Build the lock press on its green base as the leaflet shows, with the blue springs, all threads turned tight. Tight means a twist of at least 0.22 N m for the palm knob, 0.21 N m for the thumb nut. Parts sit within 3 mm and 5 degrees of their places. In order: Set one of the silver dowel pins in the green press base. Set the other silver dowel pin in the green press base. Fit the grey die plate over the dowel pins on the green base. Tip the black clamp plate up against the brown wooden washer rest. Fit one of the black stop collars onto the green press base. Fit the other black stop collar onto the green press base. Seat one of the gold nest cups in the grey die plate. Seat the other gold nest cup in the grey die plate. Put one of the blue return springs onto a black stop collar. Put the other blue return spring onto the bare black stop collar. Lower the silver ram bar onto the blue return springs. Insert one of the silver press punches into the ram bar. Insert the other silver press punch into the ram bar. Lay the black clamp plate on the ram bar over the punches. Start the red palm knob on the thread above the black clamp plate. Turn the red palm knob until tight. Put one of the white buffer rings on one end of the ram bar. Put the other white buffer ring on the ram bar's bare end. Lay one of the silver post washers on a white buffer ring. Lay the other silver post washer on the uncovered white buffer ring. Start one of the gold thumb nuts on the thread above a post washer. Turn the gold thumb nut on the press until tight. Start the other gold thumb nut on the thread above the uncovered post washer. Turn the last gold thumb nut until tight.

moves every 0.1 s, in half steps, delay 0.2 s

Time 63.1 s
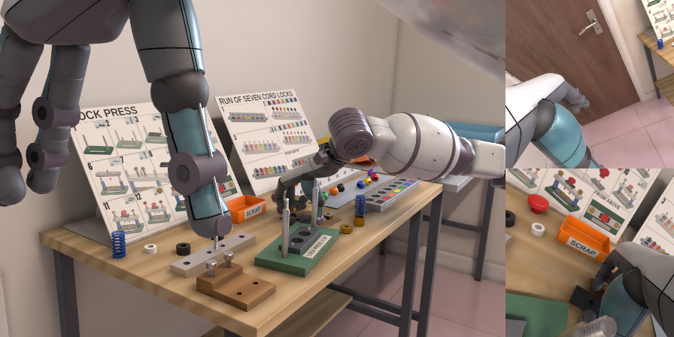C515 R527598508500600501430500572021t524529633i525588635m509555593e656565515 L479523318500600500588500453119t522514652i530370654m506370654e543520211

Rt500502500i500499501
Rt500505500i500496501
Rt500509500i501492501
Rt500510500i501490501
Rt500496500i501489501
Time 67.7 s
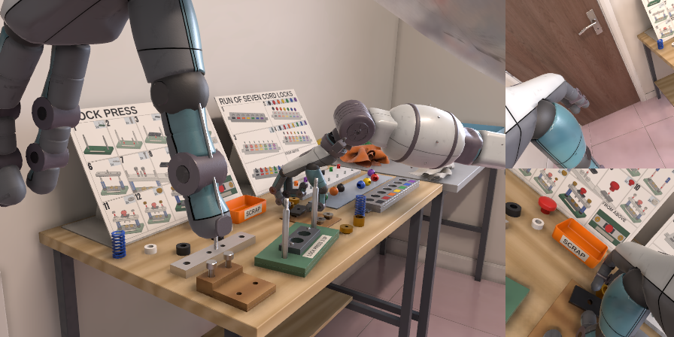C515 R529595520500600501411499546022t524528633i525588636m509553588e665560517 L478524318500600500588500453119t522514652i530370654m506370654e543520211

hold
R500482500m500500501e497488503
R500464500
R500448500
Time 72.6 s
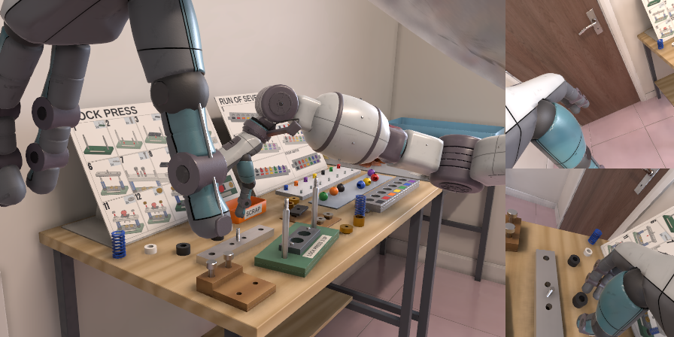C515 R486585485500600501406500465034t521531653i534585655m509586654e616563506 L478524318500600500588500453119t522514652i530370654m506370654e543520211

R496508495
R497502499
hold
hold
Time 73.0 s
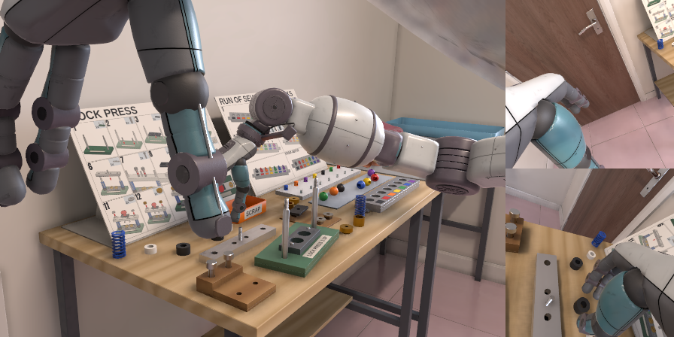C515 R484586484500600501407500463034t521531653i534585655m509586654e614563505 L478524318500600500588500453119t522514652i530370654m506370654e543520211

R492512497
R486524493
R487532495500498500500
R493530499t500502500i500498500m500499500
R498522501t500506500i500494500m500495500
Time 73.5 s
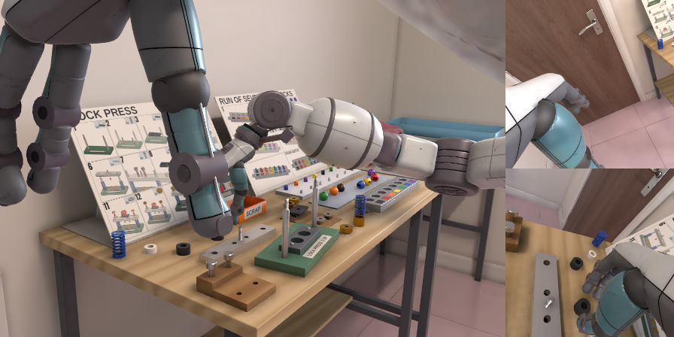C515 R483589483500600501407500463034t521531653i534585655m509586654e613564504 L479523318500600500588500453119t522514652i530370654m506370654e543520211

R500514500t500509500i500491500m500492500
Ri500494500m500490500
Ri500494500m500495500
Rt500502499i500498499m500500499
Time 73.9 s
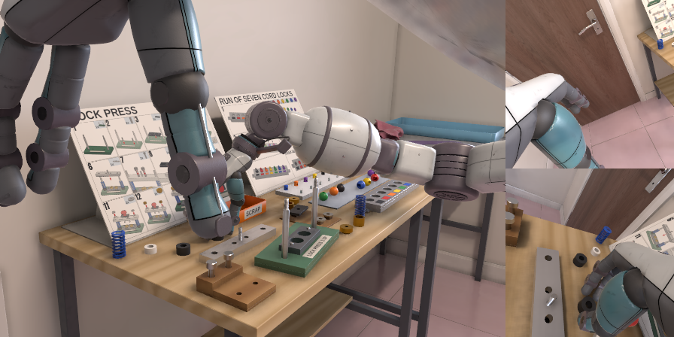C515 R482594483500600501407500462021t521537654i534578655m509580654e613567503 L479523318500600500588500453119t522514652i530370654m506370654e543520211

Rt501507498i499497499m500499499
Rt501512496i499496498m500497498
Rt501510497
Rt501507498i499496499
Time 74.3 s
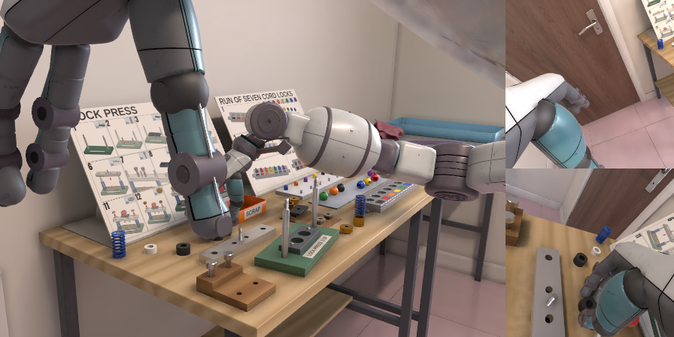C515 R482594483500600501407500462019t521538653i534577655m509579654e613567503 L478524318500600500588500453119t522514652i530370654m506370654e543520211

R502488499
R503472497498504501500e502484506
R508452492498510501500e505476511
R515438485500514500500
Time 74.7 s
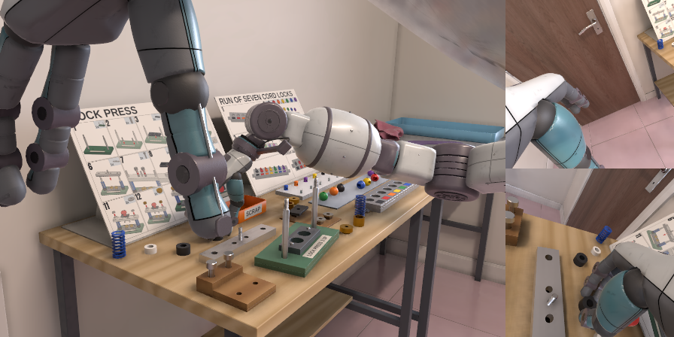C515 R482593483500600501407500462018t521539653i534577655m509579654e613566503 L478524318500600500588500453119t522514652i530370654m506370654e543520211

R529430470500518500500
R542424460500522500500
R553426451500526500500t501508498
R557432445500526500500t501510497i499495498m500495498
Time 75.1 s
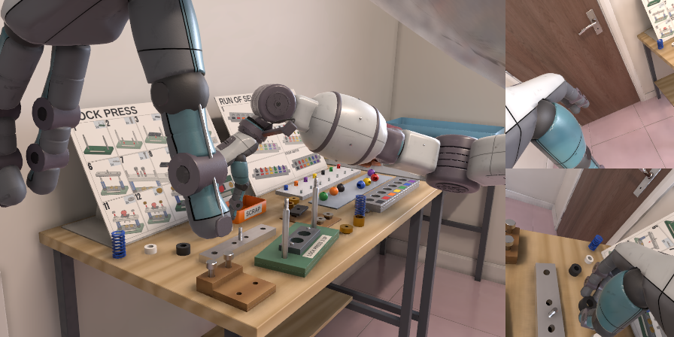C515 R485581479500600500404500471018t521539653i534577655m509579654e615562506 L478524318500600500588500453119t522514652i530370654m506370654e543520211

R560442442500524500500i499494498
R563448438499524498500e516478513
R567454437499524498500t501510498e514478512
R567456437499524498500e506480508
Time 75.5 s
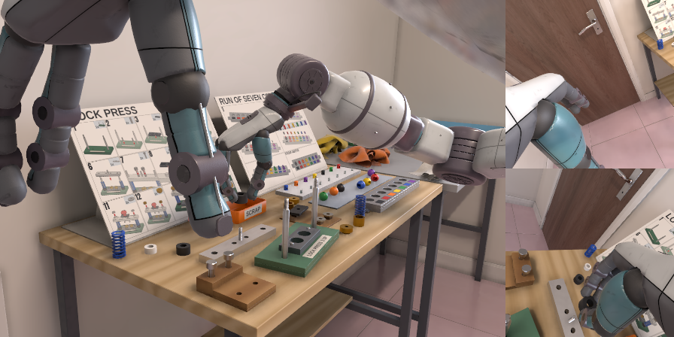C515 R497567468499600501401499489018t521539653i533577654m509578654e620558509 L479523318500600500588500453119t522514652i530370654m506370654e543520211

R562466441499522498500e500486504
R553476447499520498500e496488502
R538492462499512498500
R524502475499506498500
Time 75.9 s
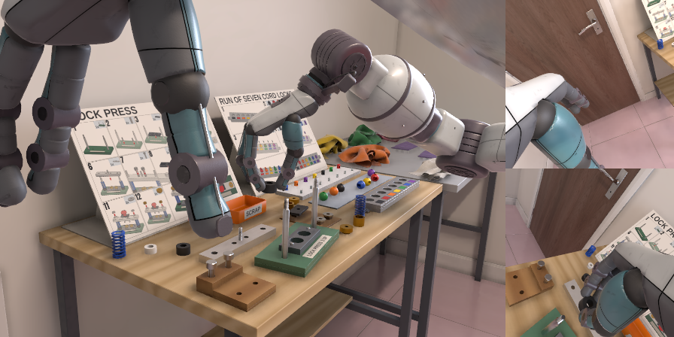C515 R510558455499600500400499506018t521539653i533577654m509578654e622554511 L479524318500600500588500453119t522514652i530370654m506370654e543520211

R512506488
hold
hold
hold
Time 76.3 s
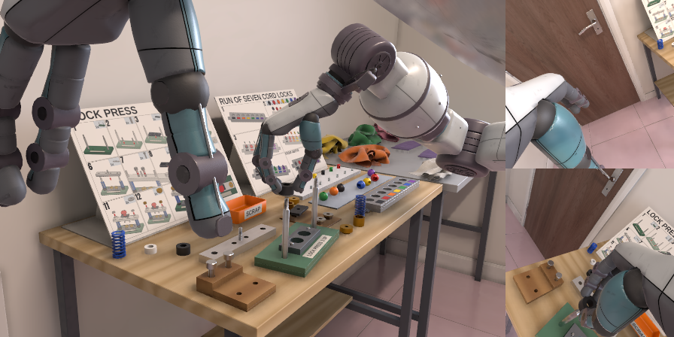C515 R516558449499600500401499513018t521539653i533577654m509578654e622554511 L478524318500600500588500453119t522514652i530370654m506370654e543520211

R500508500
R500516500
R502526499
R500530500
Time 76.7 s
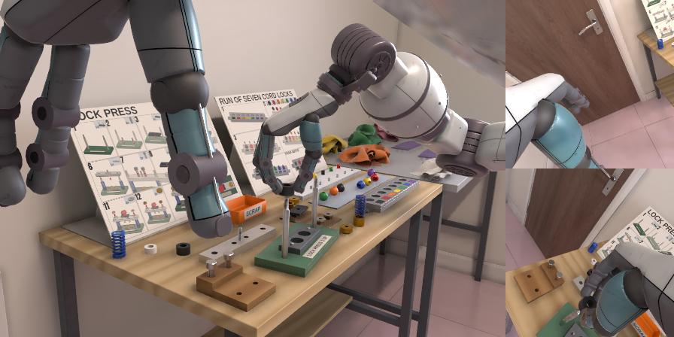C515 R516558449499600500401499513018t521539653i533577654m509578654e622554511 L478524318500600500588500453119t522514652i530370654m506370654e543520211

R500532500
R500528500
R500534500
R500546500
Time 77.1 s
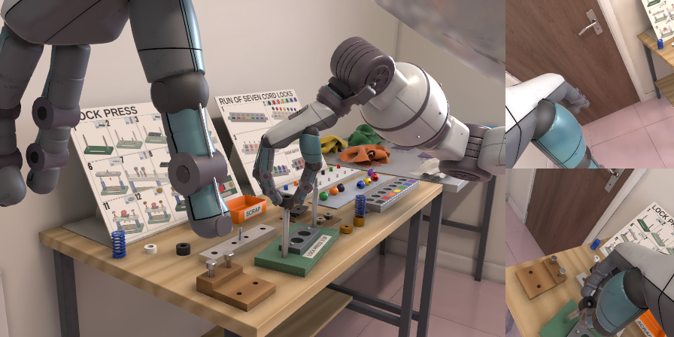C515 R516565449499600500401499513018t521539653i533577654m509578654e625558511 L478524318500600500588500453119t522514652i530370654m506370654e543520211

R500564500
R500576500e525528498
R500576500
R500566500
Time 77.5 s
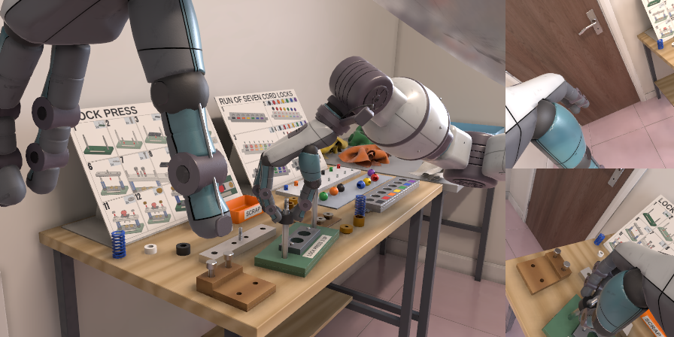C515 R516573449499600500401499513018t521539653i533577654m509578654e627562510 L478524318500600500588500453119t522514652i530370654m506370654e543520211

R502550499
R500532500
R500514500
hold
